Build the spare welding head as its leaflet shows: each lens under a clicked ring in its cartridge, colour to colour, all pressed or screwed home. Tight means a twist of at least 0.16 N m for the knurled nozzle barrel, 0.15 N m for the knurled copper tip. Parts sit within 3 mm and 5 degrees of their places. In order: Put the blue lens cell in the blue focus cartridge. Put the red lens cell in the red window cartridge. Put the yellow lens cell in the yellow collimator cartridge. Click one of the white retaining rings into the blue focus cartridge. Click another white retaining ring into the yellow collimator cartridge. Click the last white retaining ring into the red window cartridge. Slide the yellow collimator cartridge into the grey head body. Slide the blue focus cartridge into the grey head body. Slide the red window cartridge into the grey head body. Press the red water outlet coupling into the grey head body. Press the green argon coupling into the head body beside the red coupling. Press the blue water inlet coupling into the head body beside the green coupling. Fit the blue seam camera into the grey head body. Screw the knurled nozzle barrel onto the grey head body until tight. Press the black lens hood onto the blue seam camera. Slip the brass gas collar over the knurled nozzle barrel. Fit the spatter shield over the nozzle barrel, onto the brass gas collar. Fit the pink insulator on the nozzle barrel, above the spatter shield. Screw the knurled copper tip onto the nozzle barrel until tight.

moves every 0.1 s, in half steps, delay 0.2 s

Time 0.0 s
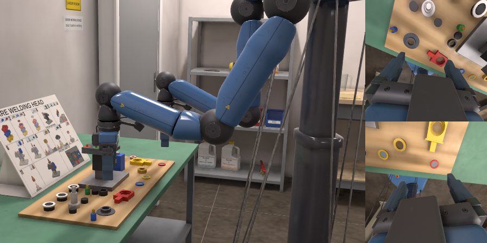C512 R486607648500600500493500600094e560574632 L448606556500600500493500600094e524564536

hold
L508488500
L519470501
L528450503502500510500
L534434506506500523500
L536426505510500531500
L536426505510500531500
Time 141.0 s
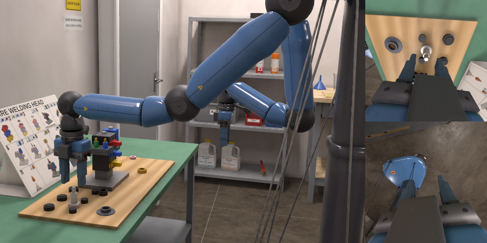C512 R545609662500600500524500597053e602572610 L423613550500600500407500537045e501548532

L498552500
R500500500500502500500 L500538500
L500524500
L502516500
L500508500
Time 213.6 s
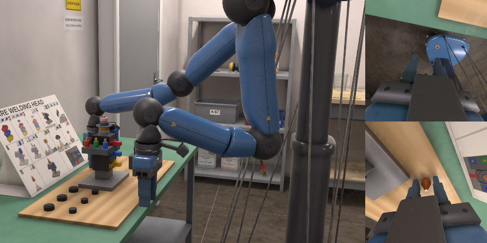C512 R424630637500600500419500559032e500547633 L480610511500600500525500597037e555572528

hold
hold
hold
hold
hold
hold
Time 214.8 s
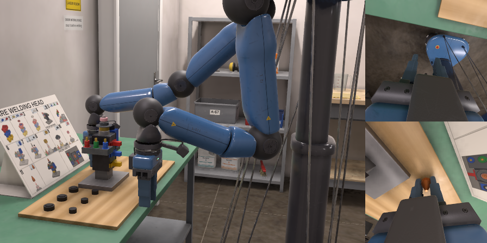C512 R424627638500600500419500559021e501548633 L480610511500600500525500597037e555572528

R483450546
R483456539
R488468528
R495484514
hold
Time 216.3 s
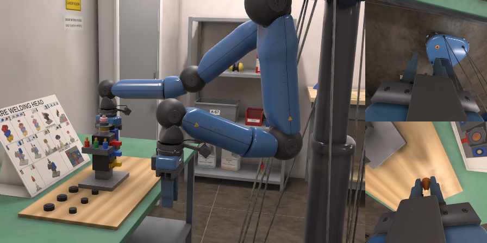C512 R440615650499600500419500559021e518544639 L501609512500600500525500597037e575572530

B489496500
hold
hold
hold
hold
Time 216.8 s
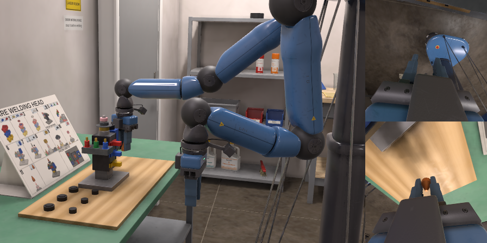C512 R446616651500600500419500559021e526544640 L507610513500600500525500597037e583572530

hold
hold
hold
hold
hold
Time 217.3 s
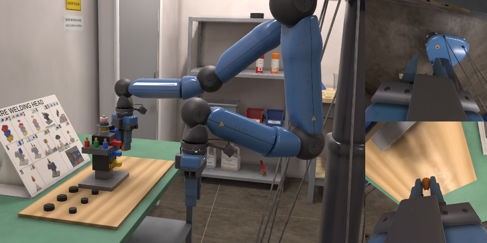C512 R448615651499600500419500559021e526544640 L509609513500600500525500597037e583572530

R499470496500496500500
R502434491500486500500
R500416475500464500500
R494412458500440500500
R487418448500424498500
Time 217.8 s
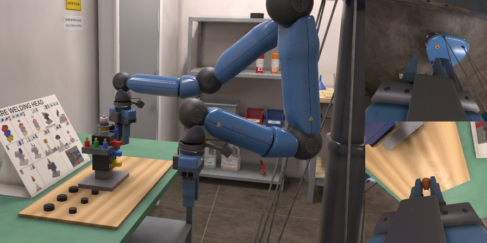C512 R447604648499600500412500548021e526545639 L508610513500600500525500597037e583572530

R484430444500416498500
R483434440500412500500
R485432442500412500500
R488430443500412500500
R489434441500414500500
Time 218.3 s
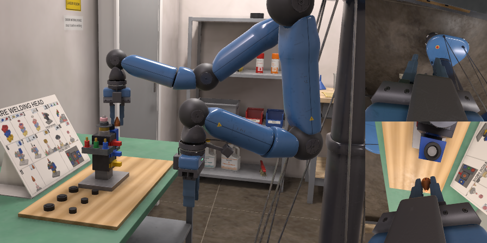C512 R442583633500600500404500471021e521540632 L507610513500600500525500597037e583572530

R486440436500414500500
R483450434500412500500
R482464428500412500500
R481478426500416500500
R487500441500436500500
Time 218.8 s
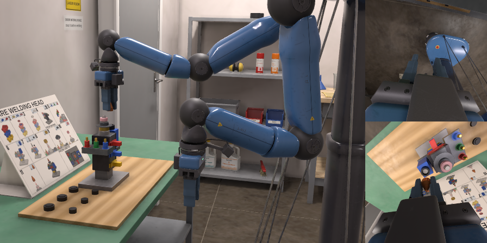C512 R438569615500600500458500409021e515530623 L508610513500600500525500597037e583572530

R492516461498460500500
R496514483498480500500
R499504496
hold
hold
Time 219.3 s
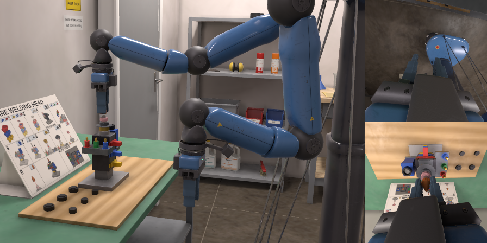C512 R436570605500600500492500400021e513526618 L508610513500600500525500597037e583572530

hold
hold
R504500499
R506502499
R504506499
R502510500
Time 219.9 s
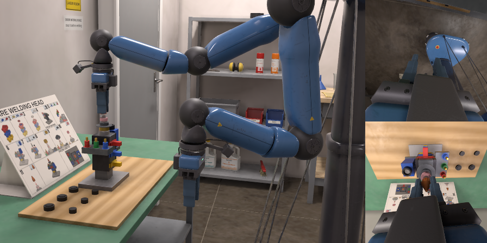C512 R436570605500600500492500400021e514527618 L508610513500600500525500597037e583572530

R500512500
R500510500
hold
hold
R500502500500546500500
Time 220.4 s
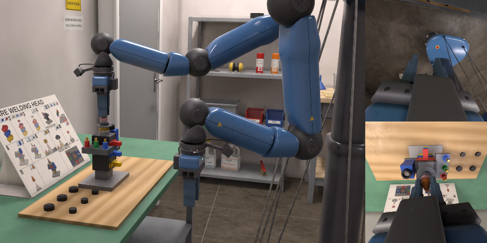C512 R437573605500600500492500400021e514528618 L508610513500600500525500597037e583572530

R500502500500592500500
R500502500500606500500
R500502500500608500500
R500502498500610500500
R500502498500610500500
